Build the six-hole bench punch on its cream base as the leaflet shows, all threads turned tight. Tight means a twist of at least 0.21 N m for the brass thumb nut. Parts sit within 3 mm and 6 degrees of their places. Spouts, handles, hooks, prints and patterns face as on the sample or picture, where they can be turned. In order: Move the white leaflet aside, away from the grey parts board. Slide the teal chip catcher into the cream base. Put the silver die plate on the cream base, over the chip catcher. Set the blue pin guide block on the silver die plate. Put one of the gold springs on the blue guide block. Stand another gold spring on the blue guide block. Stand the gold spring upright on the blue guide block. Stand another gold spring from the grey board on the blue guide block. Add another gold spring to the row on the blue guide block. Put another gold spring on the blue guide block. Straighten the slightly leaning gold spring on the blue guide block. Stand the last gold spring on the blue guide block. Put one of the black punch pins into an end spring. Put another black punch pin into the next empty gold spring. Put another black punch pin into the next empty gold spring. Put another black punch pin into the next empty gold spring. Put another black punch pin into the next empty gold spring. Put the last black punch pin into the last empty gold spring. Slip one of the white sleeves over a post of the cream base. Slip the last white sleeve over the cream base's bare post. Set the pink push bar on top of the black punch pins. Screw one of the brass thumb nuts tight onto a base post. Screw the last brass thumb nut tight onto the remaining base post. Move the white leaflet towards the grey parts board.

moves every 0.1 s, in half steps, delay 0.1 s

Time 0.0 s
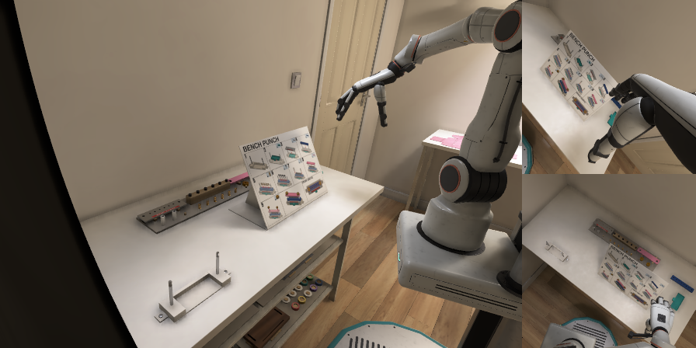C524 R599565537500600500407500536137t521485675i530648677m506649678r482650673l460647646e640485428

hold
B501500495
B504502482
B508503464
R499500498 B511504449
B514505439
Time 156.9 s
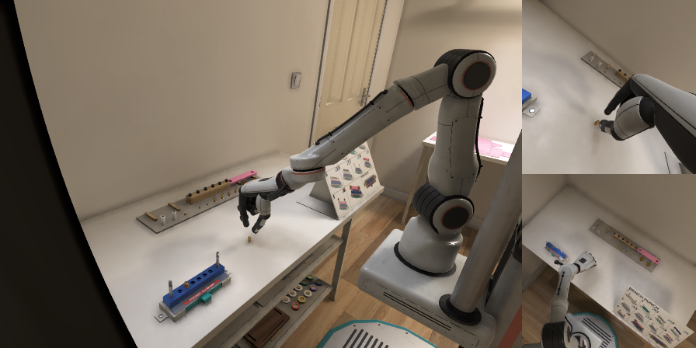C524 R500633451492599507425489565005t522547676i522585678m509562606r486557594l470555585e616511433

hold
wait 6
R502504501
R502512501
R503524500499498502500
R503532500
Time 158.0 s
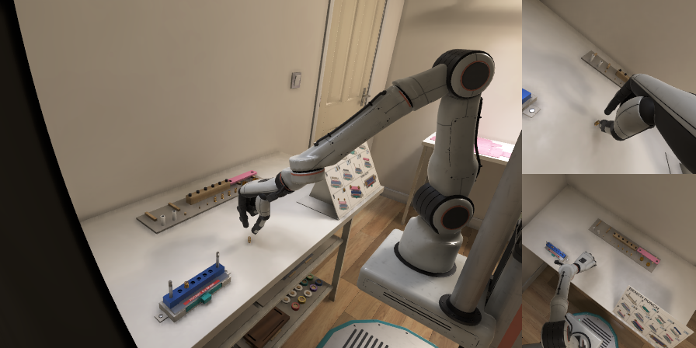C524 R499635451492599507425489565005t522547676i522585678m509562606r486557594l470555585e614511433

R503532502
R502528501
R502522501
R503514500
hold
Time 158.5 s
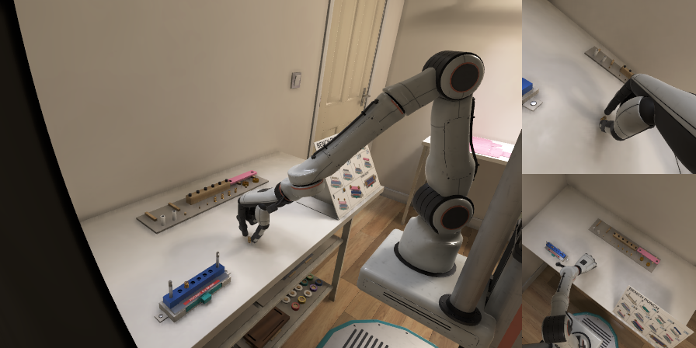C524 R499642451491599507424489564005t522547676i522585678m509562606r486557594l470555585e609512433

R502500501
hold
R502498501
Rt499502500i500496500
Rt500504500i501494500
Rt500504500i501494500
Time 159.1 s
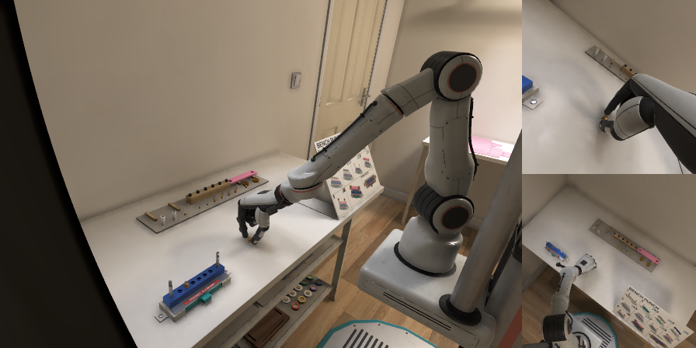C524 R499644451491599507424489564004t522548677i522584679m509562606r486557594l470555585e608512433

Rt500504500i501494500
Rt500499500i500498499
Rt500503499i500495498m500500499r500500499l500500499
Rt501508498i501492497m500500496r500500496l500500497
Rt501511497i501491497m500499495l501500496
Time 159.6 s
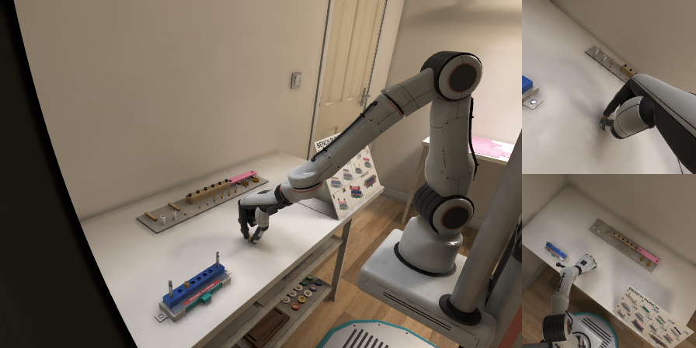C524 R499644451491599507424489564000t521550677i523578678m509562606r486557594l470555585e608512433

Rm500500495r500500496l501501496
Rt501510497i502490497m500500495r500500496l501501496
Rm500500495r500500496l501501496
Rm500500496r500501496
Rm500500496r499501496l500501497
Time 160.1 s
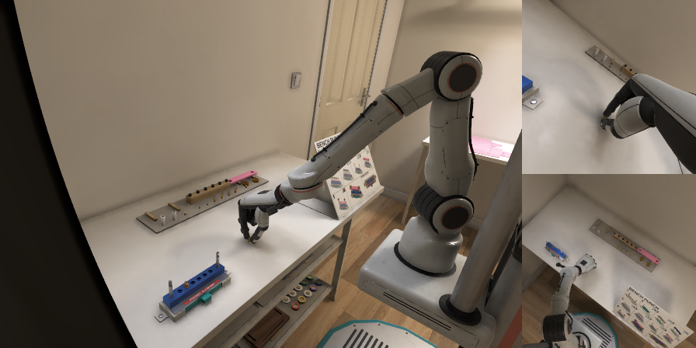C524 R499644451491599507424489564000t521552676i523577678m509562598r486557587l470556578e608512433

Rm500500496r499501496l500501497
R502490501
R502482501t502510497m500501496r500501497l500501497
R501468498
R499458494
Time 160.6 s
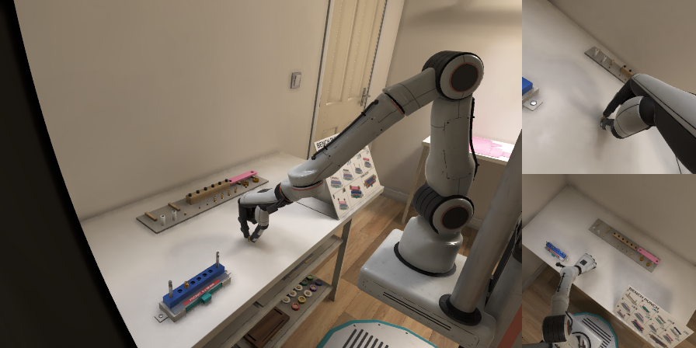C524 R499642451491599507424489564000t521552676i524577678m509562592r486558582l470558574e610512433

R488448480501500498500m500501498r499502498l500501499
R477444461504500495500
R465442441505500494500
R459442429505500494500
R453448424507500495500
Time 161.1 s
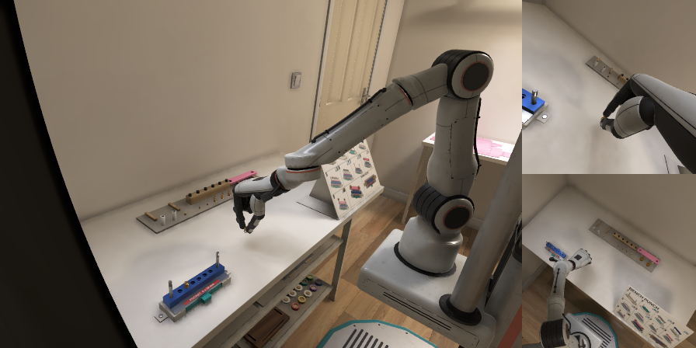C524 R495628443493599509424489564000t521552676i524577678m509564589r485560580l469559572e613511431

R449454419507500495500
R447462415505500494500
R447472415505500494500
R446486414507498495500
R447498412507498495500
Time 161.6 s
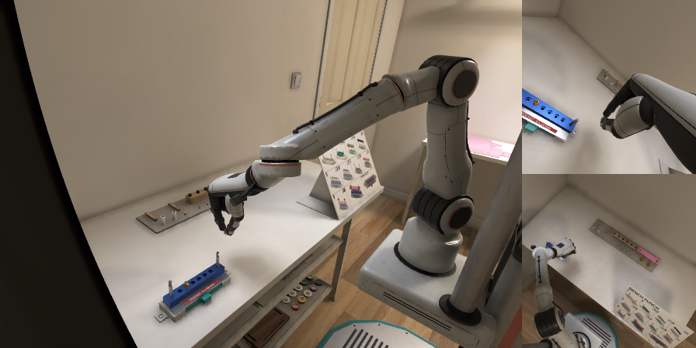C524 R481617421499599515424489564000t521552676i524577678m509564589r485560580l469559572e601515424

R447512412507500495500
R447522415507500495500
R449530419505500497500
R455532428504500495500
R462530442502498497500t503510497i501491497r500501499
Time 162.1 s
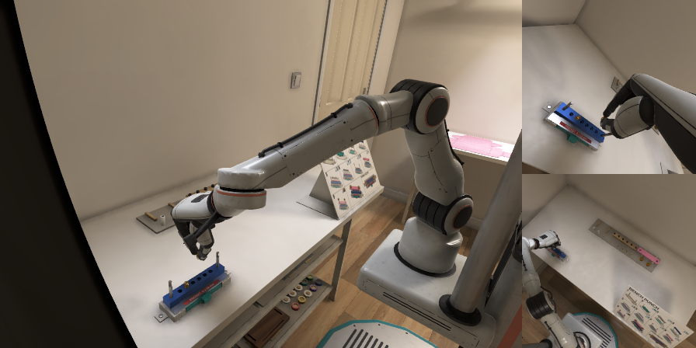C524 R467621398505597522423489563000t521552676i524577678m509564589r485560580l469559572e581529410

R472526455503498500500
R481518469
R489512478500500500500
hold
hold
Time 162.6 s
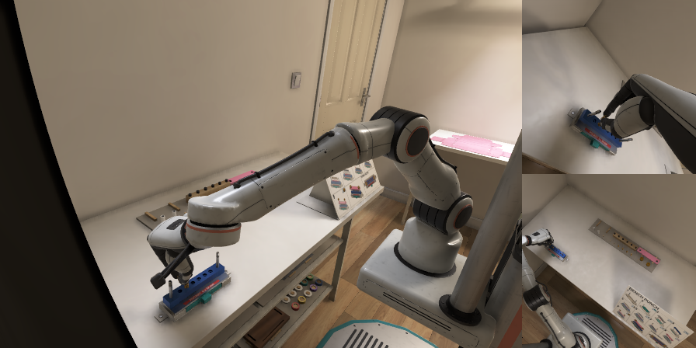C524 R459628386507597525423490563000t522552676i523577678m509564589r486561579l469559572e572541401

hold
R502498501
hold
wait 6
R502504501
R502510501
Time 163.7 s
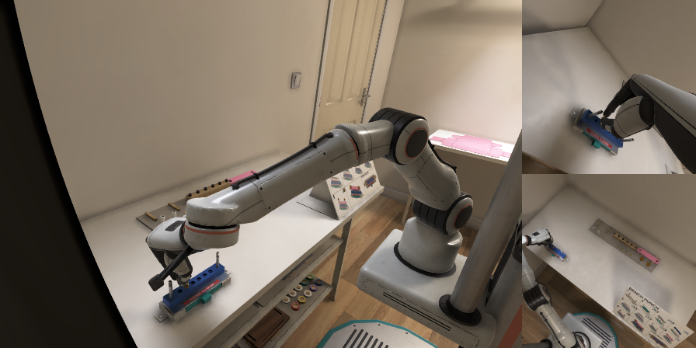C524 R459628386507597525423490563000t522552676i523577678m509564589r486561579l469559572e571541401

R502518501
R502520501
R502518501
R503512500
R503506500
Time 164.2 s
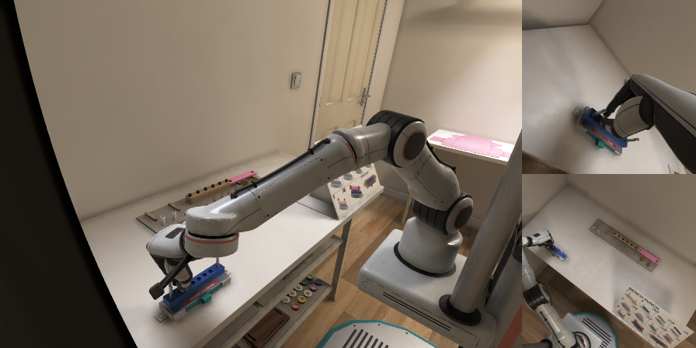C524 R459633386507597525423490563000t522552676i523577678m509564589r486561579l469559572e570542401

R501502498
R498500499
R498498499
R501500498498500503500
R503500500493500505500
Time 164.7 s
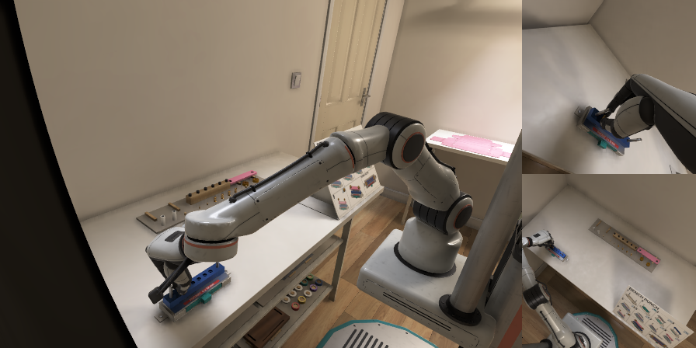C524 R459634385507597525423490563000t522552676i523577678m509564589r486561579l469559572e570543400

R505498507488500511500
R508496512482500516500
R511498512482498516500
R509500507484500513500
hold
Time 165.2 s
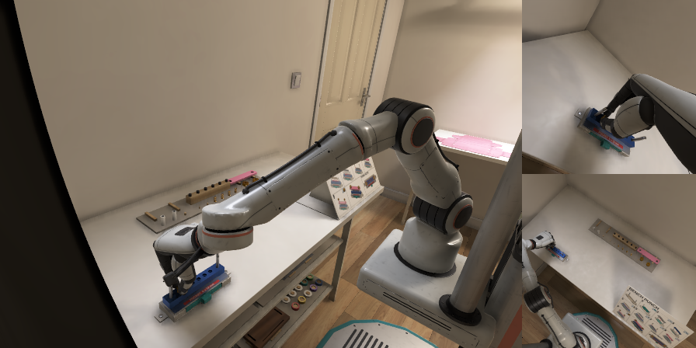C524 R459634386497599514424489564000t522552676i523577678m509564589r486561579l469559572e575535405

R503498502496500502500
hold
hold
Rt502508498i501493498
Rt500503499i500498499
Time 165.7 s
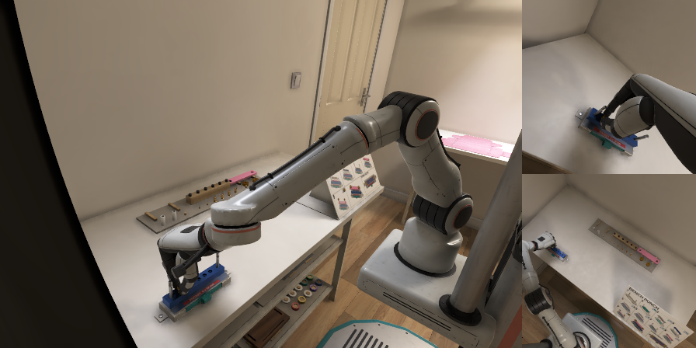C524 R460635386494599509424490564000t522552676i523577678m509564589r486561579l469559572e577533407

Rt500499500i500501500
Rt500498500i500501500
Rt500498500i500502500
Rt501498500i500502500
Rt500496500i499504500
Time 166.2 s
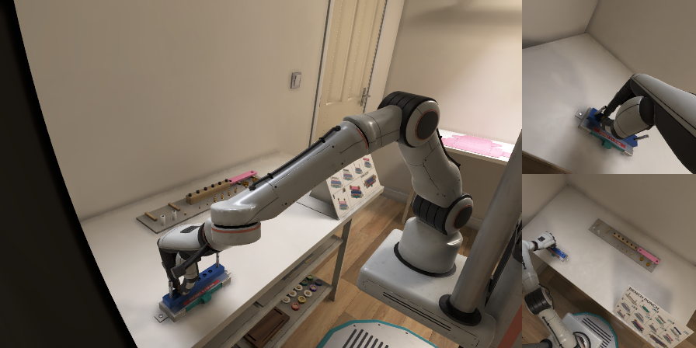C524 R460635386494599509424490564001t521550676i523579679m509564589r486561579l469559572e577533407

Rt500497500i499506500m500500503r500499502l500499502
Rt500499500m500499507r500498506l501498505
Rt500501500m500496508r500498505l502496506
Ri500501500m499499509r500498509l501498507
Rr500500506
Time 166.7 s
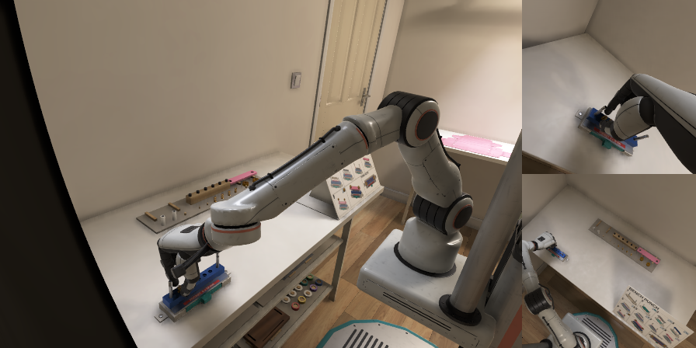C524 R460635386494599509424490564006t522547676i522586678m509562595r486559584l469557577e577533407

Rm500501506r500500505l500500504
Rm500500503r500500503
Rm500500503r500500503l501500502
R502496501m500500503r500500502l501500502
R502488501r500499502l501500502
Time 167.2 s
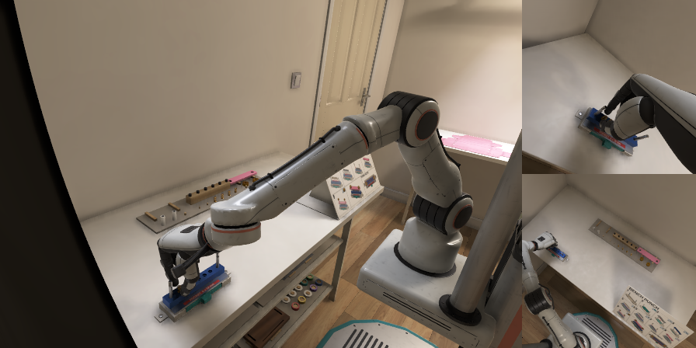C524 R460635386494599509424490564005t522547677i523586678m509562604r486558592l469556583e577533407

R502476501
R502462507
R502454520
R503464551
R507484582
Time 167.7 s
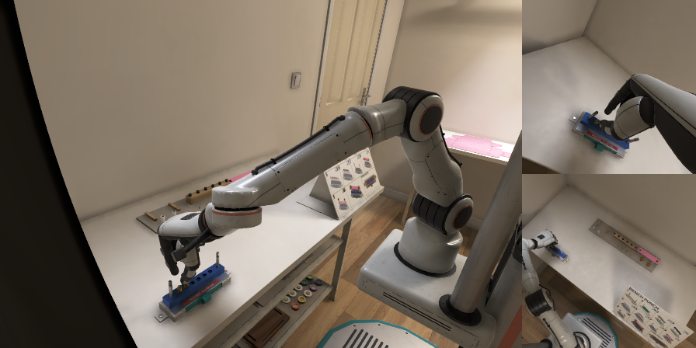C524 R460627389494599509424489564005t522547677i523586678m509562606r486557594l470556584e579531408

R507498600
R506502605499500502500
R505502606
R507502607
R505502606
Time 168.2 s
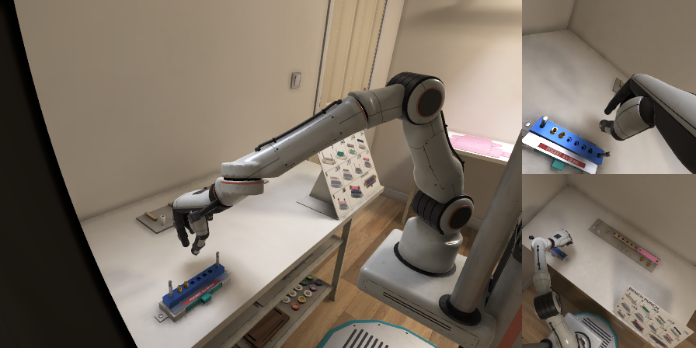C524 R461626414494599508424490564005t522547677i523586678m509562606r486557594l470556584e584524419

R507504607
R507504607500500503500
R506502605
R505502606
R505502606
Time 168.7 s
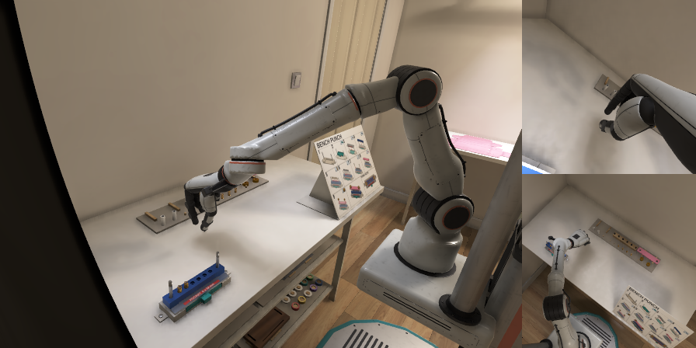C524 R462628445493599508424490564005t522547677i523586678m509562606r486557594l470556584e587521430

R506502605
R508502606
R506502605
R506502605499502502500
R507502607
